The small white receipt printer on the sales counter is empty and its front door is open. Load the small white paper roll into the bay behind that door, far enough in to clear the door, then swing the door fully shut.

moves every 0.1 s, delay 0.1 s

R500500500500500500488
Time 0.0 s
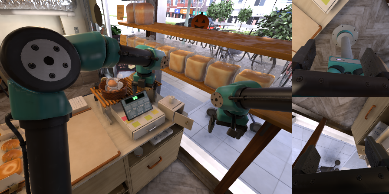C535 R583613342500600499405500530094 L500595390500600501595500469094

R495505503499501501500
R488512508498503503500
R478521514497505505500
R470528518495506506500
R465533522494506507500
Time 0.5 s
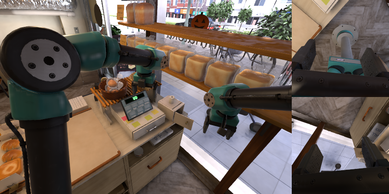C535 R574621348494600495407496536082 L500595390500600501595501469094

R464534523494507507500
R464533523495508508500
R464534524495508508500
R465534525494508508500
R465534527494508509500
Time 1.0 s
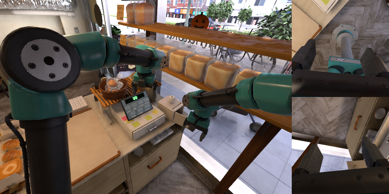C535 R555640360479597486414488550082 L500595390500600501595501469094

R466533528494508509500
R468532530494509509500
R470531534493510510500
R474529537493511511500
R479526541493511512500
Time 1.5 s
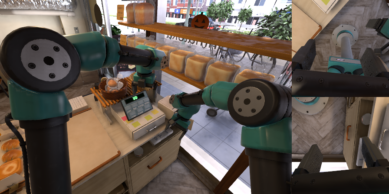C535 R538657378459589479427482566082 L500595390500600501595501469094

R484521543493511513500
R489517545493512514500
R495512544493512514500
R499508544493513513500
R504503542494513513500
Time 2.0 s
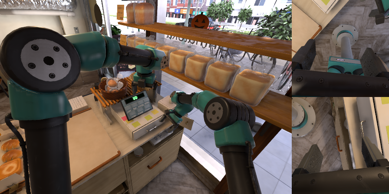C535 R532666399437575479446478581082 L500595390500600501595501469094

R508499541495513513500
R512497538496514513500
R515493536496515513500
R519490534497515513500
R521488531497515512500
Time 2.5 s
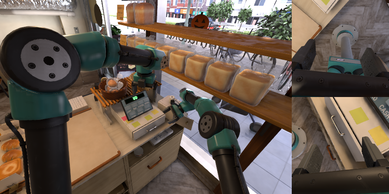C535 R538664421416554493477476595082 L500595390500600501595501469094

R523487528497515512500
R523487526498516511500
R523489524498517510500
R522490523498517510500
R521491523498516510500
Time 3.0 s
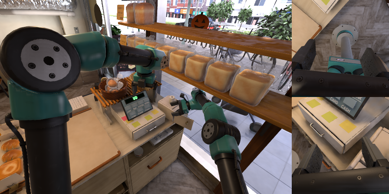C535 R550658435409537517510480597082 L500595390500600501595500469094

R518492523498517509500
R516494522498517509500
R514494522499518509500
R512496523499518508500
R510497522498517507500
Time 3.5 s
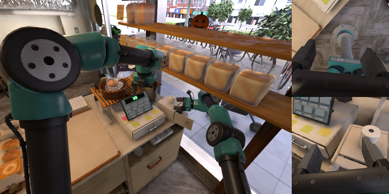C535 R558655446413524542540487591082 L500595390500600501595500469094

R507499521498517508500
R503499521498517508500
R500500520498517507500
R498500516499514505500
R498500512499511504500
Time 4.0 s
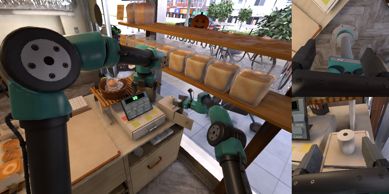C535 R560654457427515567567498574082 L500595390500600501595500469094

R498500507499506502500
hold
R500500500500501500500
hold
R500500500
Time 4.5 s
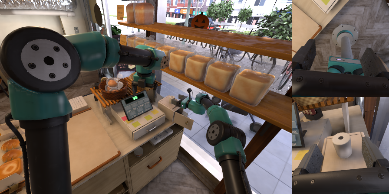C535 R560654460432514572573500568082 L500595390500600501595500469094

hold
R497502503499501499500
R493504508497503498482
R489507512496505496500
R487509515495506495500
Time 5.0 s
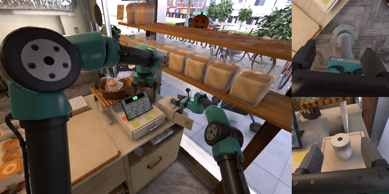C535 R557656463436519574576500565070 L500595390500600501595500469094

R488509514494506496500
R490507512495506496500
R494505508497504497500
R497502504
hold
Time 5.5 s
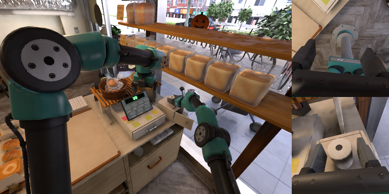C535 R553659468443528577580500559064 L500595390500600501595501469094

R499500500500500500460
R500500500500500500460
R500500500500500500460
R500500500500500500460
R500500500500500500460
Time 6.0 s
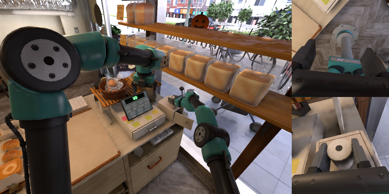C535 R553659468443528577580500559043 L500595390500600501595500469094

R500500500500500500490
R500500500500500500490
R500500500500500500490
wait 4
R504495495500498500500
R508490489500496500500
R513490486502493502500
R515495485503490503500
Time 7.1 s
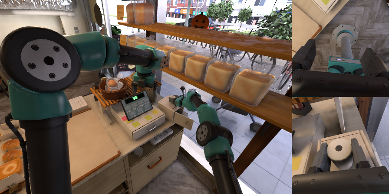C535 R555656465440527575578500563043 L500595390500600501595500469094

R521498481504488504500
R525498475505487505500
R531499471506490506500
R533501469506495507500
R529508473
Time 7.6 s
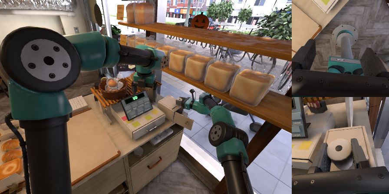C535 R568656453425515565565500576043 L500595390500600501595500469094

R521517480500498500500
R511520489498498497500
R505517496497500496500
R500510499
R500504500499500499500
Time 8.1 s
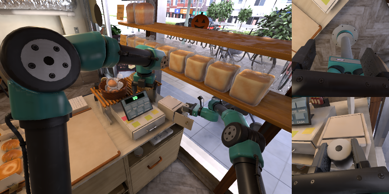C535 R575663445424516563564500577043 L500595390500600501595500469094

hold
hold
R499510501497501497500
R499522502495501495500
R498535502495500495500
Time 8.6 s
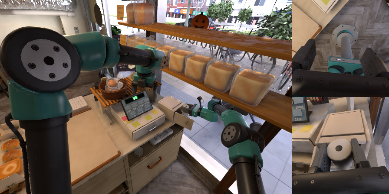C535 R575667446425521563565500576043 L500595390500600501595500469094

R498541503497501496500
R491535509498502497500
R483521516500502499500
R477509521500502500500
R477504521500503500500
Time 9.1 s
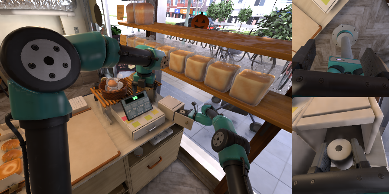C535 R570683451428527563566500575043 L500595390500600501595501469094

R479500519500503500500
R483501516500502500500
R489503511
R493506506501501500500
R498504503
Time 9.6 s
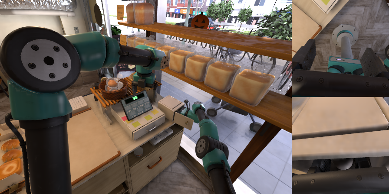C535 R561684459430528565568500573043 L500595390500600501595501469094

hold
hold
hold
R499501500500500500517
hold
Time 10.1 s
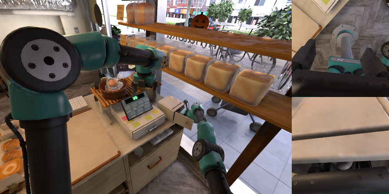C535 R561685459430527566569500573043 L500595390500600501595500469094

hold
hold
R504500497
R511500491
R519499484
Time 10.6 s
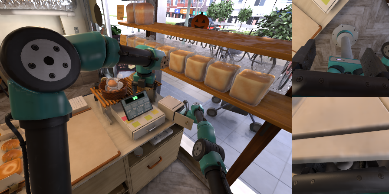C535 R562685458430527566569500573060 L500595390500600501595500469094

R523500479
R526500476501499502460
R530501474504498504460
R533502472506497507460
R535503470507496509460
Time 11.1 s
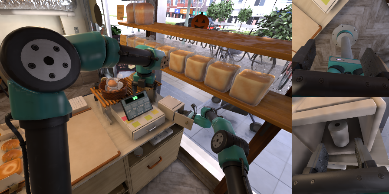C535 R574685447429523566568500573051 L500595390500600501595500469094

R536504469508496510460
R534503469509496510467
R530503467507497508500
R523502465505498506500
R516501468504499505500
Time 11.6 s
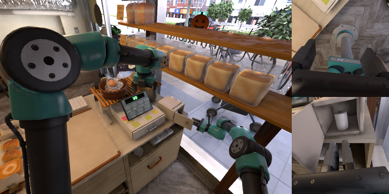C535 R593687429423501564564500577001 L500595390500600501595500469094

R510501476503500503500
R505501485502500502500
R502500494
hold
hold
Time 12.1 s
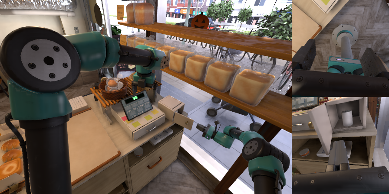C535 R597687419423495564564500577000 L500595390500600501595500469094

hold
R493500492501500501500
R485500483502500503500
R477499475503499505500
R471498473504499505500
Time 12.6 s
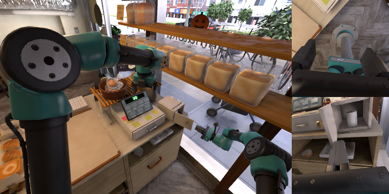C535 R591687413423490563564500577000 L500595390500600501595500469094

R467500490501500501500
R470501511497500495500
R484502521494499492500
R502502522492500491500
R511502521491500490500
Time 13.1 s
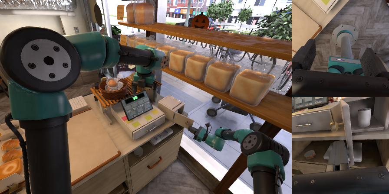C535 R581688417423500563563500577000 L500595390500600501595501469094

R513502521492500490500
R513502524493503491500
R512502528493505492500
R510501532493506493500
R507501535495507494500
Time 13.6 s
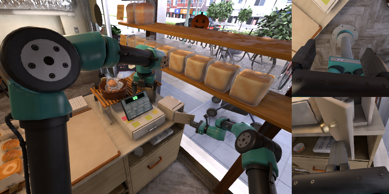C535 R587689428427519565566500575000 L500595390500600501595501469094

R503501538495507495500
R499501537495507496500
R494501533496506496500
R491501530497506496500
R490501524498505497500
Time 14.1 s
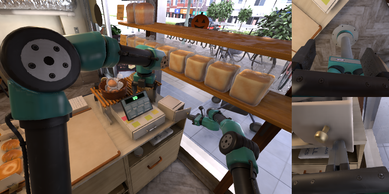C535 R587689449437532571575500566000 L500595390500600501595501469094

R491501518498504498500
R492501513
R493500511500502500500
R494500509500503500500
R494500509500503500500
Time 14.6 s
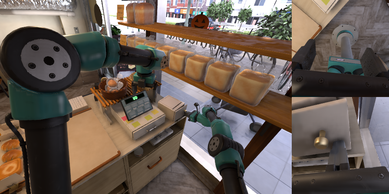C535 R583689456442534574579500562000 L500595390500600501595501469094

R496500508500504500500
R499501507500506500500
R499501506500506500500
R499501505500505500500
R499500504
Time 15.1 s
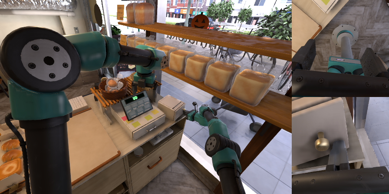C535 R582689459449534579584500555000 L500595390500600501595500469094

hold
hold
hold
R505499491502500501540
R511497481505500503540
R521493470508500505540
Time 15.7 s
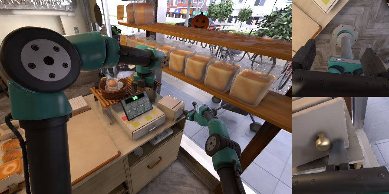C535 R583689457449532580584500554005 L500595390500600501595500469094

R525492462510500506540
R528491459511500507540
R525492461510499507540
R522493468508499506540
R514494479506499504540
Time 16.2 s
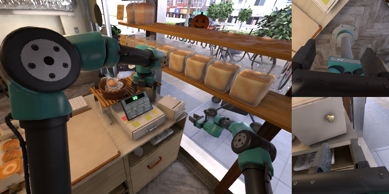C535 R594685440447513584585500553046 L500595390500600501595500469094

R507497489503499502539
hold
hold
hold
hold
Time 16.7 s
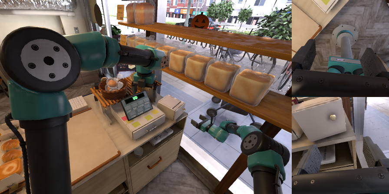C535 R598684434446507584584500554094 L500595390500600501595500469094

hold
hold
hold
hold
hold
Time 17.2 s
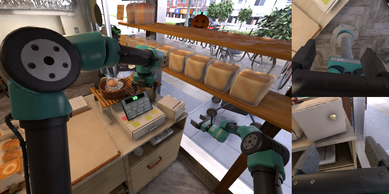C535 R598684434446507584584500554094 L500595390500600501595500469094

hold
hold
hold
hold
hold
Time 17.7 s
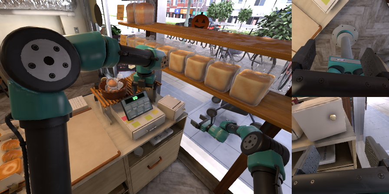C535 R598684434446507584584500554094 L500595390500600501595500469094

done
